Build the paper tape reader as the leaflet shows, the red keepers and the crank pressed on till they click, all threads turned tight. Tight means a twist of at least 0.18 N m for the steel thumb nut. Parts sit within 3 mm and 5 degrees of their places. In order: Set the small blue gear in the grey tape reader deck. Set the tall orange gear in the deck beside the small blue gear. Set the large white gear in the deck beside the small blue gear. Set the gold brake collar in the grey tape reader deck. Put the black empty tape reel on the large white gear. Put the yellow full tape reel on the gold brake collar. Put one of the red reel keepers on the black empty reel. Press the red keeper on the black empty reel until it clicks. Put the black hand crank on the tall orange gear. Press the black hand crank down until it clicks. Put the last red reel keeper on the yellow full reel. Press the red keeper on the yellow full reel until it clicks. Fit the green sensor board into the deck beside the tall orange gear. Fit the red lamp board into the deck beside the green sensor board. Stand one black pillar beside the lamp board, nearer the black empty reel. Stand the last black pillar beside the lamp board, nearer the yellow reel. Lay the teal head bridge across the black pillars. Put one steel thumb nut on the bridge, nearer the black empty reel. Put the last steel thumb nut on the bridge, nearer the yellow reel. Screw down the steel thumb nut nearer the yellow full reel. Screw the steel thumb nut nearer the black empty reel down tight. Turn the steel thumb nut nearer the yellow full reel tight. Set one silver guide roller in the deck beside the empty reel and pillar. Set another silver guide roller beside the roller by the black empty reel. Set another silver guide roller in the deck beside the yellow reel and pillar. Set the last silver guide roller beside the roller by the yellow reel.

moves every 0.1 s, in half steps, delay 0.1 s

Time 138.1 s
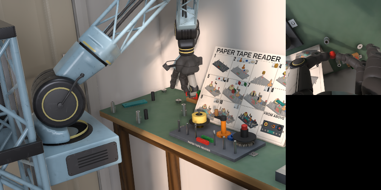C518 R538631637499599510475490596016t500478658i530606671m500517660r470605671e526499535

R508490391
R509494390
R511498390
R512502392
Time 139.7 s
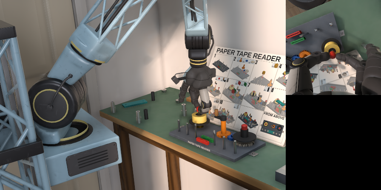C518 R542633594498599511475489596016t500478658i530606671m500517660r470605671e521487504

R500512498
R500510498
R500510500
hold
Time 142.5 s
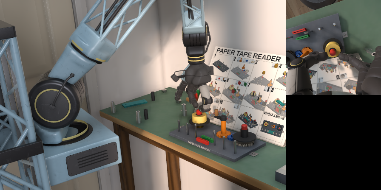C518 R542632594500600500467500594030t500472657i530624657m500525661r470625657e520487510

Rt500505500m500494499
Rm500495500
Rt500504500m500495500
Rm500495500
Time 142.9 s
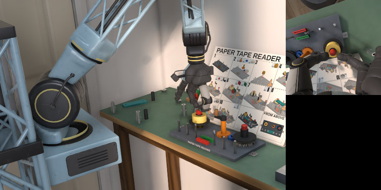C518 R542632594500600499467501594021t500476658i530624657m500520660r470624657e520487511

Rt500503500m500495500
Rt500503500m500495500
Rt500504500m500495500
Rt500504500m500495500
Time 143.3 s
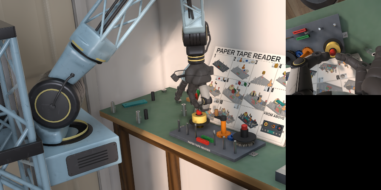C518 R542632594500600499467501594013t500479658i530624657m500515660r470624657e520487511

Rt500504500m500495500
Rt500504500m500495500
Rt500505500m500495500
Rt500505500m500497500
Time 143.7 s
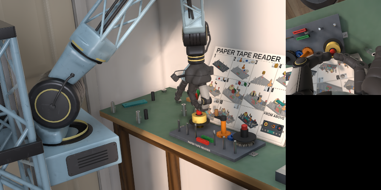C518 R542632594500600499467501594003t500483658i530624657m500509660r470624657e520487511

Rt500505500
R500502500t500505500
R500508500t500501499m500499499
R500512500t500502498i500496503m500496498r500496503
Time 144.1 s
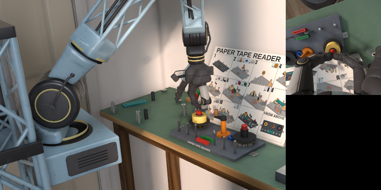C518 R542632594500600499467501594000t500488659i530624657m500508661r470624657e521487511

R500516500t500504497i500494505m500491495r500494505
R500520500t500512493i500494505m500479487r500493506
R500522498t500518488i500493505m500471478r500492506
R500528498t500519488i500492506m500469477r500492506
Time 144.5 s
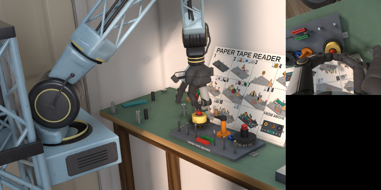C518 R542633595500600499467501594000t500489655i530619662m500506657r470619662e521488511

R500530498i500492506m500471479r500492506
R498530499t500518490i500492505m500471480r500492505
R498530500i500492505r500492505
Ri500492505r500492505
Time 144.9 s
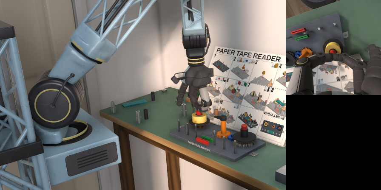C518 R542634594501600499467501594000t500489654i530609668m500506656r470609669e521488512

Ri500492505r500492505
Ri500492504m500471481r500492504
Ri500491504r500495502
R498532499r500497501
